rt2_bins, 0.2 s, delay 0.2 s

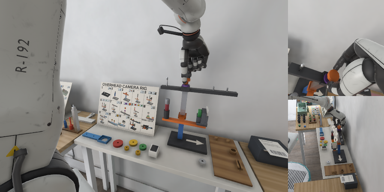R 688 36 369, 0 0 -100, 99 10 0, 20, tips 21 37 177, 22 94 178, 10 63 99, -14 58 89, -31 58 80. Camera 74 -211 481, 72 62 -31, 65 -76 1

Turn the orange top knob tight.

0 128 128 128 128 128 128 229 117 134 128 139 122 128 128 128 128 128 128 128 128 128 128
